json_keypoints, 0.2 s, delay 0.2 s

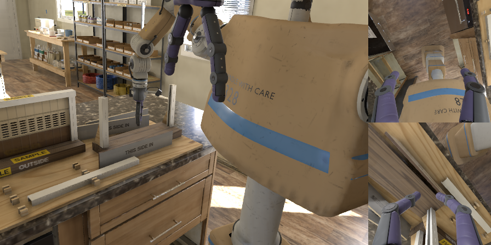R 111 -634 173, 0 -1 -100, 43 90 -1, 31, tips 0 -27 146, 0 21 147. L 276 64 524, 0 0 -100, 0 -100 0, 126, tips 0 75 146, 0 -74 147. Base. Camera 477 423 614, -45 -82 -37, -89 45 8
{"right": {"points": [111.4, -633.4, 293.1, 99.9, -657.4, 173.3, 122.0, -611.0, 172.9], "thumb": [0.0, -26.9, 146.3], "index": [0.0, 21.1, 146.9]}, "left": {"points": [276.5, 63.8, 643.8, 276.4, -9.1, 523.7, 276.3, 137.0, 523.9], "thumb": [0.0, 74.6, 146.0], "index": [0.0, -74.0, 146.6]}, "base": [0.0, 0.0, 0.000]}

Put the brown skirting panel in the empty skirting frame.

{"right": {"points": [109.8, -631.0, 242.6, 114.3, -653.2, 122.7, 105.5, -610.2, 122.5], "thumb": [0.0, -21.0, 146.3], "index": [0.0, 19.6, 146.9]}, "left": {"points": [276.8, 63.5, 643.7, 276.7, -9.4, 523.7, 276.6, 136.7, 523.8]}}
